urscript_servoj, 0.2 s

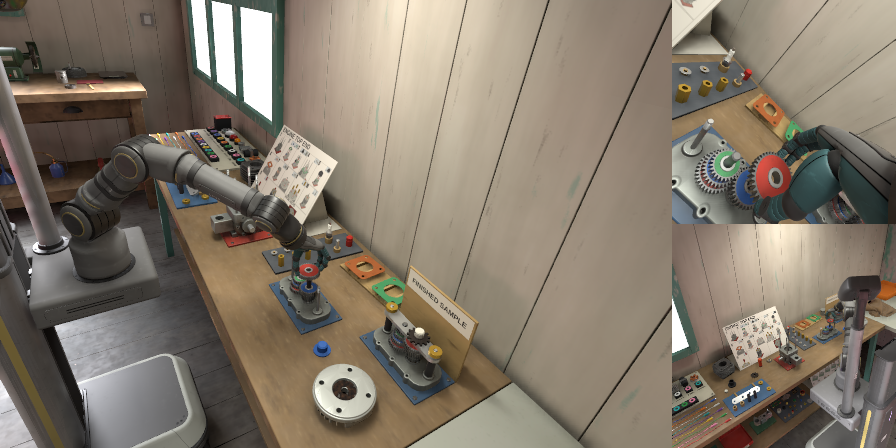R joints 50 37 3 72 33 49 -63, 498 -350 132, 0 0 -100, 100 -2 0, 49, tips 13 7 105, 20 69 105, 5 69 105. Torso joints 460. Base. Camera 106 -1024 726, 49 71 -51, 85 -52 8
servoj([0.8668, 0.6526, 0.0593, 1.2507, 0.5695, 0.8477, -1.1044])
rq_move(99)
set_thumb([0.013, 0.007, 0.105])
set_index([0.020, 0.069, 0.105])
set_middle([0.005, 0.069, 0.105])
set_torso([0.460])
set_base([0.000, 0.000, 0.0000])

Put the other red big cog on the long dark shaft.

servoj([0.8611, 0.6556, 0.0562, 1.2416, 0.5603, 0.8554, -1.1027])
rq_move(146)
set_thumb([0.014, 0.018, 0.104])
set_index([0.019, 0.064, 0.105])
set_middle([0.005, 0.064, 0.104])
set_base([0.000, 0.000, -0.0001])
